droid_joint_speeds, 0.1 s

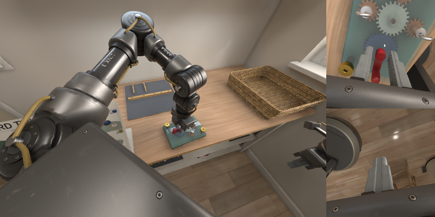R joints 121 40 -124 120 -67 13 -57, 463 -293 960, 0 0 -100, 69 -73 0, 0. L joints 107 18 -111 127 -68 3 -11, 402 131 907, 0 0 -100, -47 -88 0, 27. Torso joints 697. Base. Head 33 49. Camera 115 43 1390, 55 36 -75, 55 -83 0

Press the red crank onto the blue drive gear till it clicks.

[0.01, 0.01, 0.00, 0.02, 0.00, 0.00, 0.01, 1.00, 0.24, 0.05, 0.16, 0.11, -0.06, 0.28, 0.10, 0.76, 0.000, 0.000, 0.000, 0.00, 0.00, 0.00]
